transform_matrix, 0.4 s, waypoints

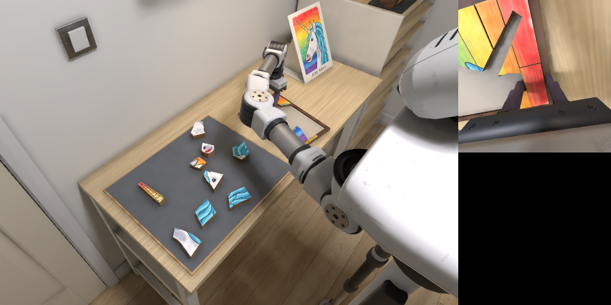R 754 -416 28, 0 1 -100, 99 -14 0, 47. Base. Camera 188 458 842, 45 -49 -74, -74 -67 0
matrix: 0.143 0.990 0.005 0.754 0.990 -0.143 0.006 -0.416 0.007 0.004 -1.000 0.028; gripper: 0.047
base: 0.000 0.000 0.000

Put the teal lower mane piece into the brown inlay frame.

matrix: 0.143 0.990 0.005 0.755 0.990 -0.143 0.003 -0.415 0.004 0.005 -1.000 0.033; gripper: 0.052
